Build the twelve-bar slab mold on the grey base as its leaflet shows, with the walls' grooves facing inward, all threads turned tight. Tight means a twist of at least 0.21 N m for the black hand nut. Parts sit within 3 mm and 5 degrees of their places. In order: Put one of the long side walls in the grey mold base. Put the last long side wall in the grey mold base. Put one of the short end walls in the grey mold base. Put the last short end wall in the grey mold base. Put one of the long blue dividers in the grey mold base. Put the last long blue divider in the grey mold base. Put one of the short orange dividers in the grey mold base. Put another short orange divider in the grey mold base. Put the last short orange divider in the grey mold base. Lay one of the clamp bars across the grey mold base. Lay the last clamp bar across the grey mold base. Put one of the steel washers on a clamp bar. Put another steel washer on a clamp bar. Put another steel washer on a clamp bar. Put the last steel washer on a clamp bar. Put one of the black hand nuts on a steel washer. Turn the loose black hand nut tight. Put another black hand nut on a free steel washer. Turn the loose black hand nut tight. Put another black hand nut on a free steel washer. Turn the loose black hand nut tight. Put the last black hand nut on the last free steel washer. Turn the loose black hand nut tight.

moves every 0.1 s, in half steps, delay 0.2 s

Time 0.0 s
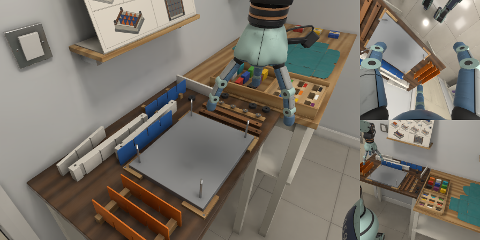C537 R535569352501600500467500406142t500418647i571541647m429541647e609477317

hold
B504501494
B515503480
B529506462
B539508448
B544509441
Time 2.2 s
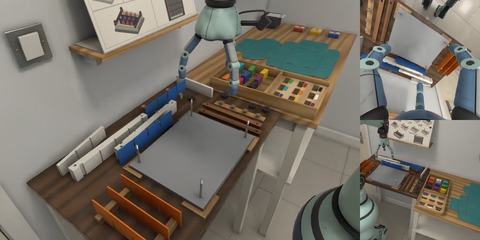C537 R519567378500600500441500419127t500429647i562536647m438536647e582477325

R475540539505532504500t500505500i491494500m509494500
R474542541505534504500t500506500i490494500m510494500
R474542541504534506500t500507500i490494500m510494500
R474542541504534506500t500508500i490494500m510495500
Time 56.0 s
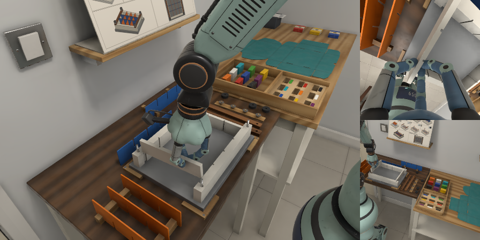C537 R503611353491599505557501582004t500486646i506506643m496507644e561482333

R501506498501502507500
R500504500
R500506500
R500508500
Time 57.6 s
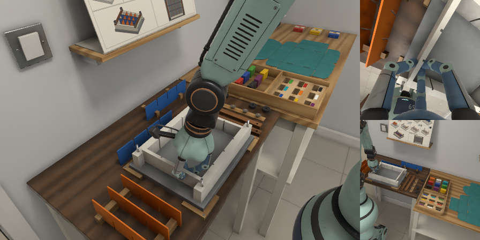C537 R503623353484599505559505581004t500486646i506506643m496507644e554485336

R500502500
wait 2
Rt500512494i491493493m511492492
Rt500500499i499500500m501500500
Rt500498500i502501500m498501500
Rt500496500i503502500m496502500
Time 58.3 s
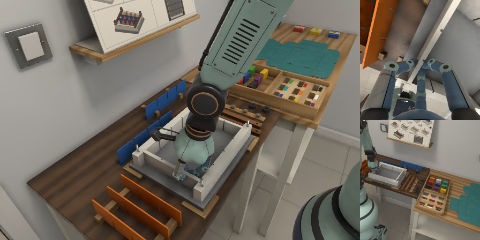C537 R503625353484599505559505581005t500486646i506507643m496507644e553486337

Rt500493500i506503501m491504501
Rt500493500i508503502m489503501
Rt500496500i508502503m490502502
Ri506501502
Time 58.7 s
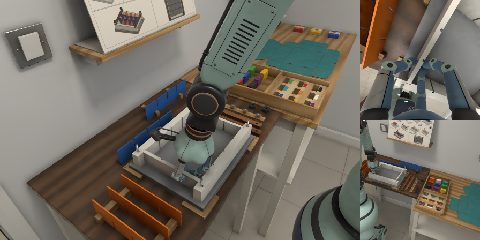C537 R503625353484599505559505581013t500482646i510509643m492509644e553486337

R501488498i504501501m494501502
R503468499m493501502
R499462522504488502500
R493472558508472502500m499500500
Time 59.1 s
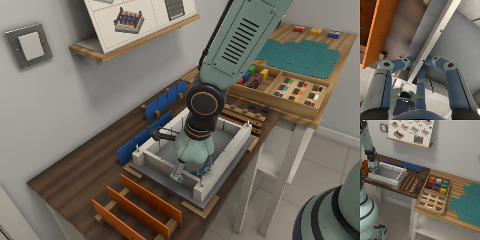C537 R503624353484599505559505581025t500478646i517511646m484511646e553486336

R487484589513458501500
R486492601515452501500
R486494606517450501500
R487494607520450500500
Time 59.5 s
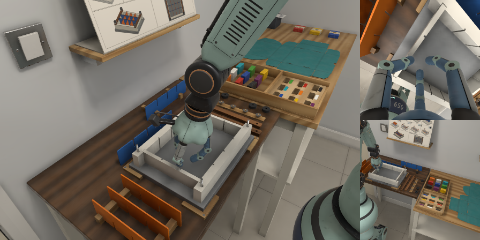C537 R501618364481598507543501590029t500478646i519511646m480511647e558484338

R487492607521450499500
R488494605521450499500
R487494607521450499500
R487494604521450499500
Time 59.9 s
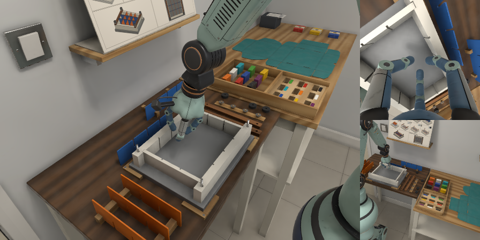C537 R498616387478597512506490599028t500478646i519511646m480511647e555488346

R487494604523450498500
R487494604523450498500
R487494607524450496500
R487494607522452495500
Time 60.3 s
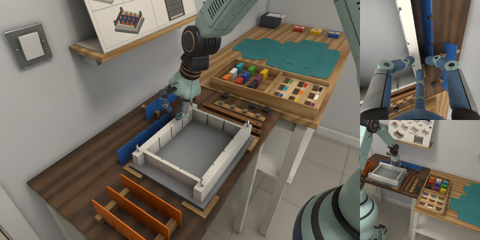C537 R495615410473595516469475592028t500478646i519511646m480511647e553492356

R487494602522452495500
R486496601524452496500
R489508581520464496500
R493526548512480497500
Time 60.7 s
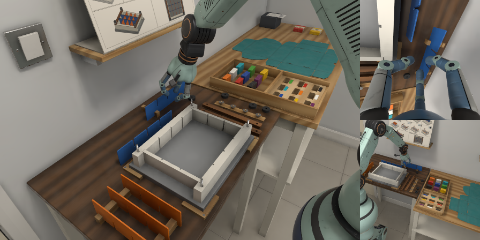C537 R492613434469593521437464569028t500478646i519511646m480511647e551500367

R497530521507490499500
R499516506
hold
hold
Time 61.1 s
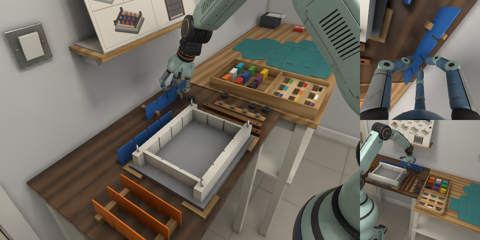C537 R491617446467592523425460552028t500478646i519511646m480511647e549507374

hold
R489504506
R479508512499498502500
R478510514497498501500
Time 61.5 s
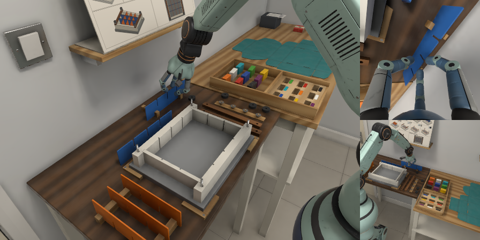C537 R491618446467591524425459552028t500478646i519511646m480511647e549507374

R481508513497500501500
R488514507
R495520502
R500522500
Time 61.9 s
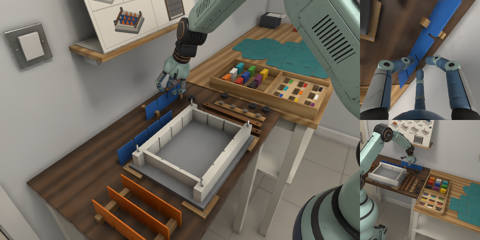C537 R486620449466592522425460552028t500478646i519511646m480511647e547511377

R500520500
R500512500
hold
R500500500
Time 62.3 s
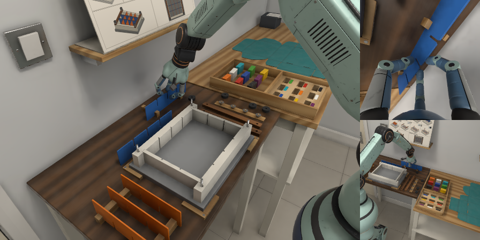C537 R486624449466592522425460552028t500478646i519511646m480511647e545513378

hold
Rt500505500i497498500m504498500
hold
Rm504498500
Rt500505500i497498500m505497500
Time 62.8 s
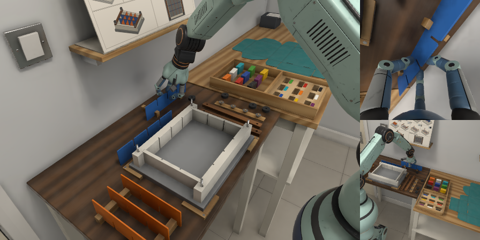C537 R486624449466591522425460552027t500478646i518511646m481511647e545514379

Rt500505500i497498500
Ri497498500m505497500
Rt500505500i496498500m505497500
Rt500505500i496498500m505497500
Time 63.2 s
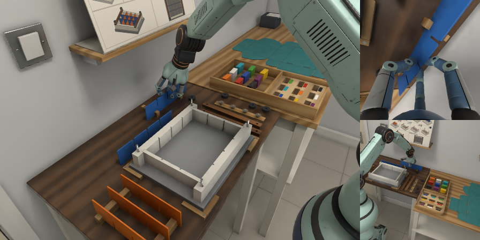C537 R486624449466591522425460552016t500485647i515509646m486508647e545514379

Rt500505500i496498500m505497499
Rt500499500i496497500m506496499
Ri496497500m506496499
Ri495496500
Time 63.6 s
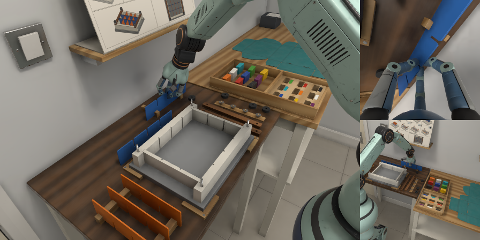C537 R486624449466591522425460552008t500489647i511507647m490506648e545514379

Ri495497499
Rt500502499i498499499
Rt500510495i489493492m512492492
Rt500518490i480488484m522487483
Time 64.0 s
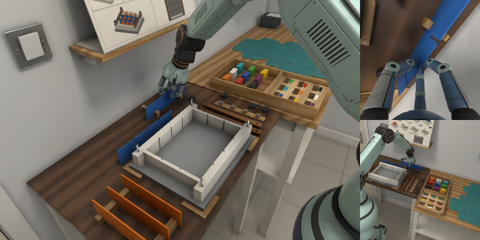C537 R486624449466591522425460552004t500487647i507505648m494504648e545514378

R500498500t500523486i473484477m528483475
R500490500i474485479m527484477
R499478497
R503466484499500497500
